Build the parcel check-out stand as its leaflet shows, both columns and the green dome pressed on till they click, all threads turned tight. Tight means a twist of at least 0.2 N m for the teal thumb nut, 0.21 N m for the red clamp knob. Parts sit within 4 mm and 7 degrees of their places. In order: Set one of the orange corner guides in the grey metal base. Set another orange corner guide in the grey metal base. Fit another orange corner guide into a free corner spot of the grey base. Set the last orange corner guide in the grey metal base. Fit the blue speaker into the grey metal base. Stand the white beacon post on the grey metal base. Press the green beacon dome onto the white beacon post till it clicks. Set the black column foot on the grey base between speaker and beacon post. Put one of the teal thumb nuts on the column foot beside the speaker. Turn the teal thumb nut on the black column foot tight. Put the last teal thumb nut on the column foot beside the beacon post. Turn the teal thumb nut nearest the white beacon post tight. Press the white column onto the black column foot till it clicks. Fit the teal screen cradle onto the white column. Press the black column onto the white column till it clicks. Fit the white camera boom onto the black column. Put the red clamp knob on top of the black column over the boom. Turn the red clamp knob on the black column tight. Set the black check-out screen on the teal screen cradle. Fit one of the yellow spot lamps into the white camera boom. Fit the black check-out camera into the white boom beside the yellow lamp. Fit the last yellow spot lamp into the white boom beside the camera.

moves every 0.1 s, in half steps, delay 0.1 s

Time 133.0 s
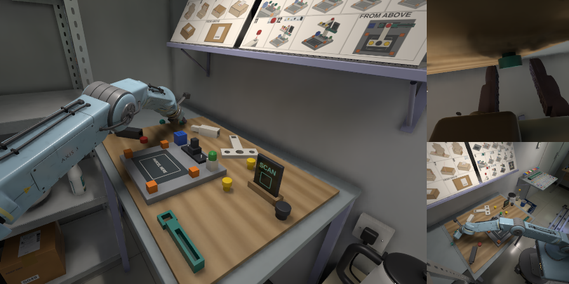C526 R473593483534568565411500545036e442540370

hold
hold
hold
R497500501500500500465
hold
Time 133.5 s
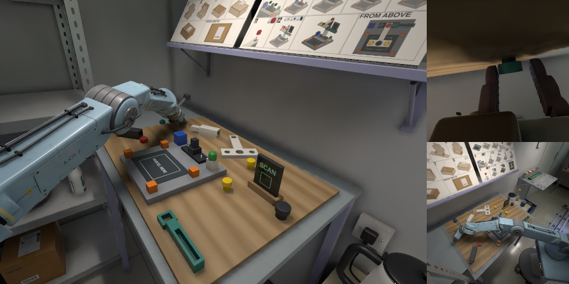C526 R472594483532568566410500544036e442542370

hold
hold
hold
hold
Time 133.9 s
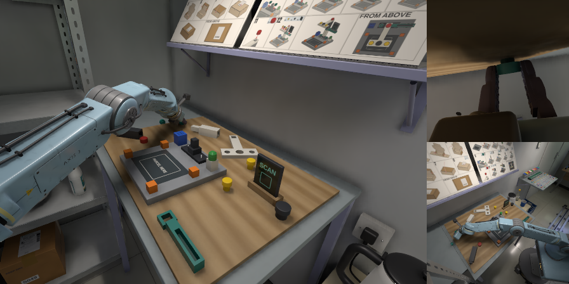C526 R472594483532568566410500544026e442543371

hold
hold
R500494500
R501486498499502502500
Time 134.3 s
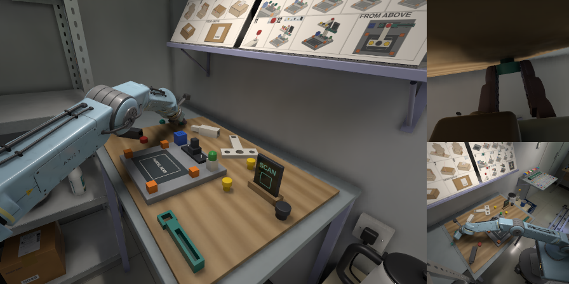C526 R472594483532568566410500544025e442543371

R501476490497508503500
R501468477493516508500
R498462461491528514500
R499462445487542519500
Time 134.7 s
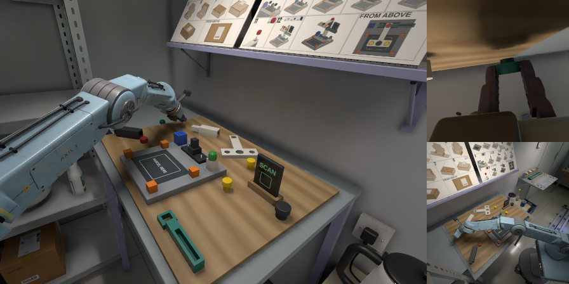C526 R472589480535571561414498552025e442539370

R498464434485550520500
R500466429483556520500
R500466424484560516500
R499466426487562513500
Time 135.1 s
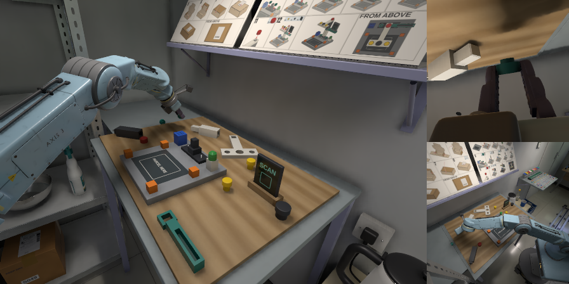C526 R472582468542581541436494577025e437527367

R500468424486564510500
R500472422487562506500
R503478421489562503500
R506484418487564500500
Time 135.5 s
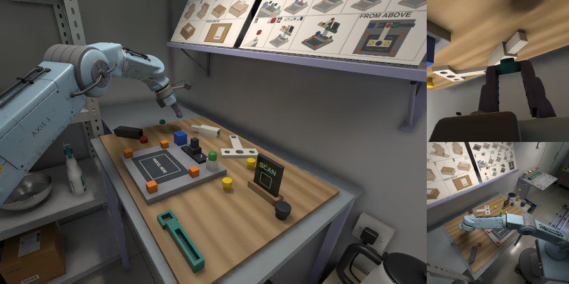C526 R472574449549587509483499599025e432520365

R508494416487564496500
R508498416488564492500
R510498417489562488500
R514504420489560484500
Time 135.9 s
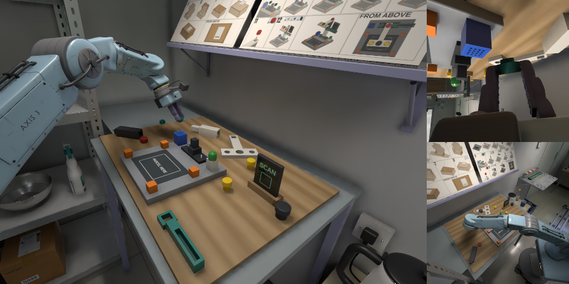C526 R474572431549585479530506595025e429517364

R519512422488562479500
R523520430489558477500
R526526441489552477500
R525526456488542479500
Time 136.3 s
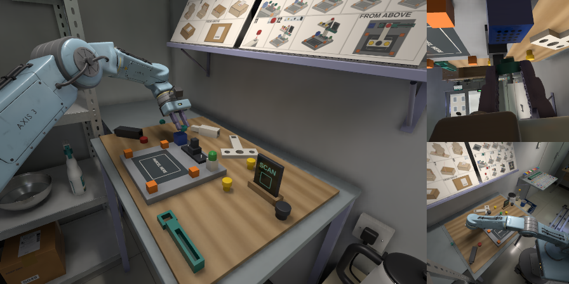C526 R478575416546574452568505573025e427518365

R520522471490528484500
R512514483495518490500
R505504491
R503502499501502498500
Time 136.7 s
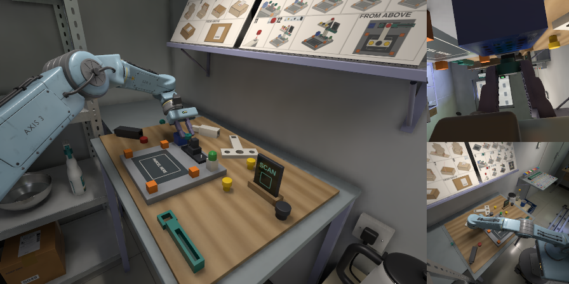C526 R481578410543567439581501558025e429524367

hold
hold
R501510498
R501520498
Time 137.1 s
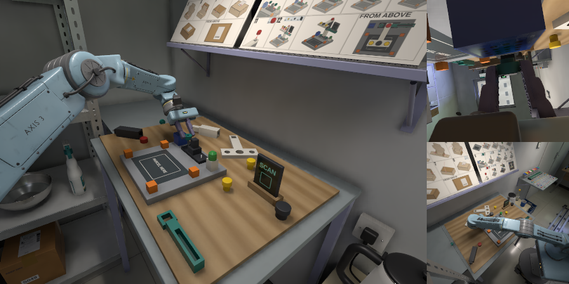C526 R481579410543567439582500558025e429524368

R500522500
R500518500
R500514500
R500512500
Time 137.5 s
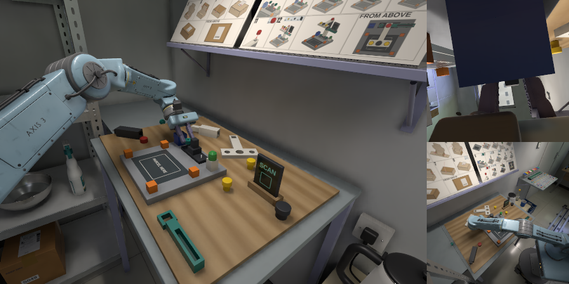C526 R481583410543567439582500558025e429526368

R500514500
R501516498499502502500
R501508498
hold
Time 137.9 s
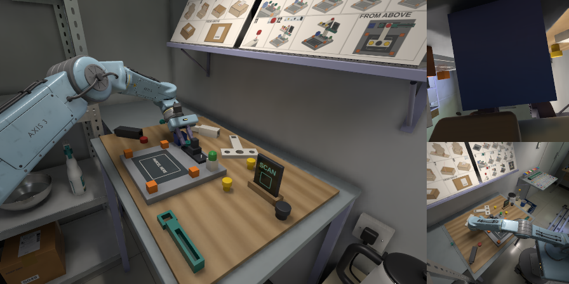C526 R481585410542567439582500558025e429527369

hold
R500500500500500500500
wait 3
R500500500500500500510
R500500500500500500506
hold
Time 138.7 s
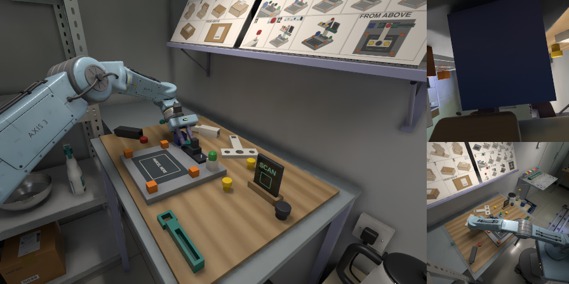C526 R481585410542567439582500557028e429527369

hold
hold
R499500497
R497502497507500504500
R496504499523500518500
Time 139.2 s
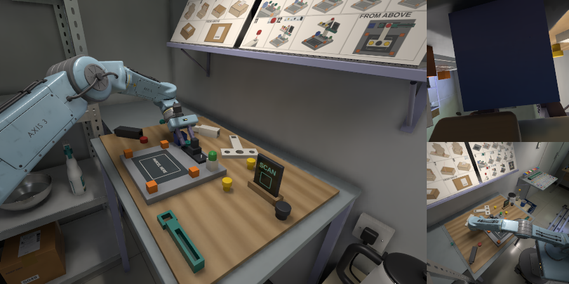C526 R481585409542567439582500557031e429527368

R498504499539500530500
R500504500546500532500
R497504503546500532500
R497502503546500532500
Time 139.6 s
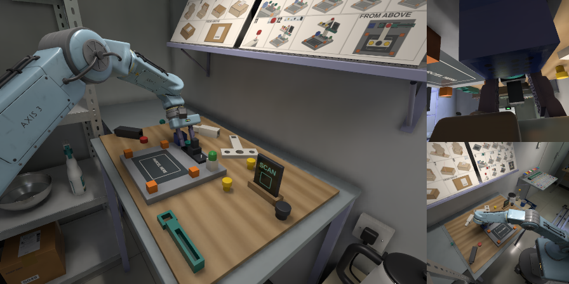C526 R481586409526589462582501558031e435513360

R499502504546500534500
R497500503546500534500
R499500504539500528500
R500498500521500513500
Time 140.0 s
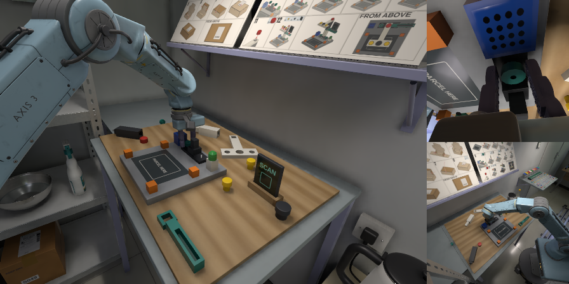C526 R480587410503600494582501558031e446501348

hold
hold
R500500500
R503500499499488502500
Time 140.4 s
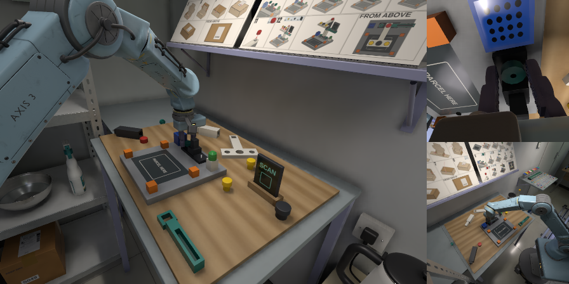C526 R480586410500600499581501558031e449498344

R504500495500458500500
R507500492500432500500
R509500492500422500500
R510500495500422500500
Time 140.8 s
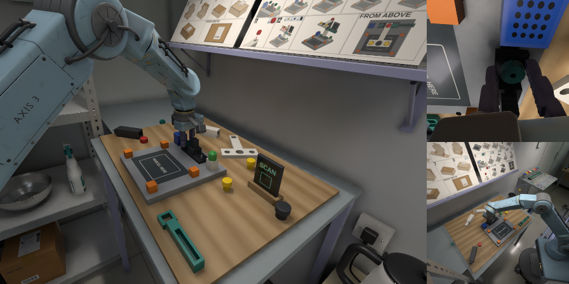C526 R481586409499600499556501583031e452498342

R509500497500422500500
R506500500500450500493
R499502504500524500500
R491500508500586500500
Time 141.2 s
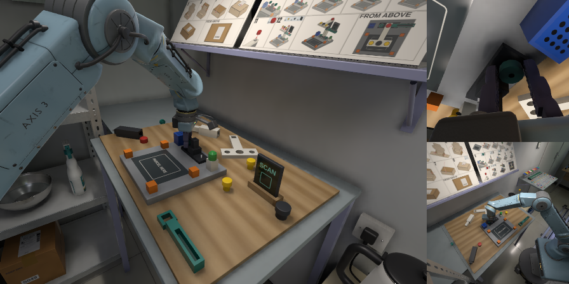C526 R482586409499600499518501598027e457499340

R491500510500612500500
R492500510500616500500
R494500513500614500497
R496500513500614500500
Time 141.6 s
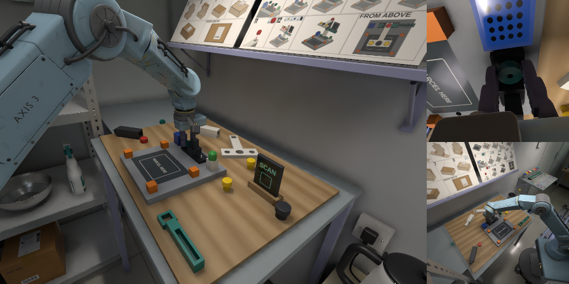C526 R480586411499600499584501555027e451499344

R499500515500618500500
R500500513500602500505
R497500501500520500500
R495500490500432500500
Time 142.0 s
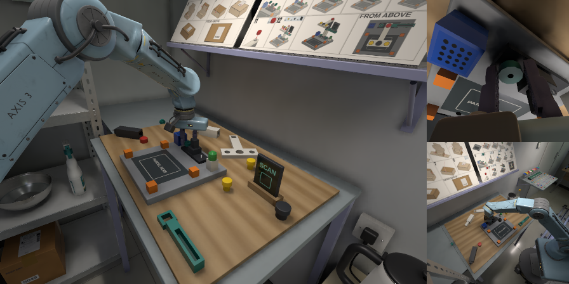C526 R480586413500600500599500484032e444500348

R499500485500392500500
R502500486500386500500
R507500485500388500500
R511498487500388500500
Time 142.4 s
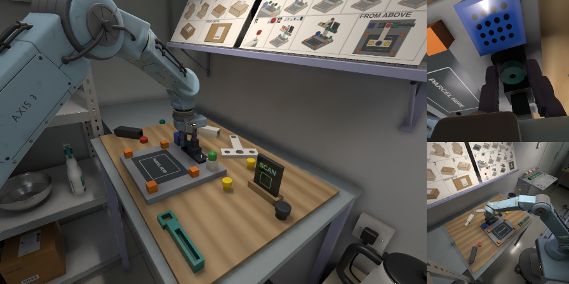C526 R480587410499600499581501558032e449499344

R511500491500388500500
R513502494500392500492
R506500500500450500500
R496500505500538500500
